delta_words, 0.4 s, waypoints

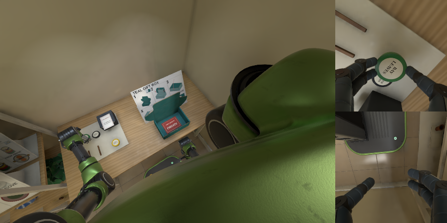R 158 1046 122, 0 100 0, -52 0 86, 60, tips 0 -39 145, 12 38 146, -12 38 146. L -601 856 231, -2 100 3, -84 -4 54, 49, tips 0 34 145, 12 -33 147, -12 -32 147. Base. Camera 1750, 0 89 46, 100 0 0

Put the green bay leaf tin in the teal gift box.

R away 1 tipaway 0 close 1t500500499i500500500m500500500 L right 110 up 25 away 8 tipaway 1 cw 11 tipleft 1 close 15t500481495i500517496m500516496 B500500500
